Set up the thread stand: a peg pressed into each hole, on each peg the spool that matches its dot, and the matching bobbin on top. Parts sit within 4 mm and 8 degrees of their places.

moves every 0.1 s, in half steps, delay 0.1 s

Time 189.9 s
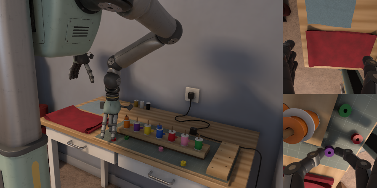C516 R466615496500600497485497401016t500481645i523593637m500515647r477595636e524502477 L415573568500600499584500446126t500576645i523426647m500426647r477426647e351468552

R528416493498526501500m500496499r500502498
R548420490498530501500i500498501e552444475
R567434488500530500500
R577456488500528500500
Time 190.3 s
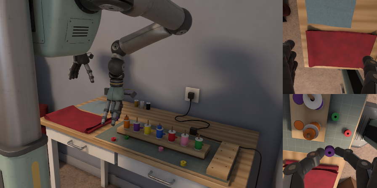C516 R472599495499600497467497406017t500481645i523591638m500516646r477592638e533492473 L415573568500600499584500446126t500576645i523426647m500426647r477426647e351468552

R580478486498526501500
R563494489498520501500
R539502492500512500500
R516504495499506498500
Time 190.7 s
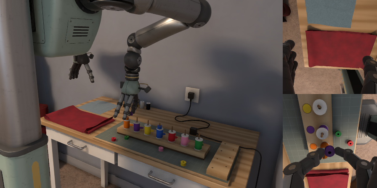C516 R488593493498600497449496414017t500481645i523590639m500516647r477591639e545486461 L415573567500600499584500446126t500576645i523426647m500426647r477426647e351468552

hold
R499500498
hold
R502500496
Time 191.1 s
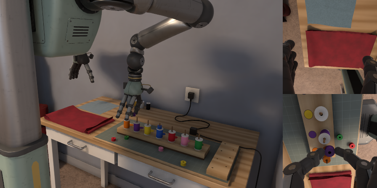C516 R490594493498600496447496415017t500481645i523590639m500516647r477591639e546486460 L415573568500600499584500446126t500576645i523426647m500426647r477426647e351468552

R512500499
R520500500
R518502501
R514504502
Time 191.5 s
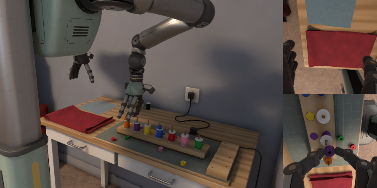C516 R493594493498600496447496415017t500481645i523590639m500516647r477591639e547486459 L415573568500600499584500446126t500576645i523426647m500426647r477426647e351468552

R507506499
R502508496
R500512497
R500514497
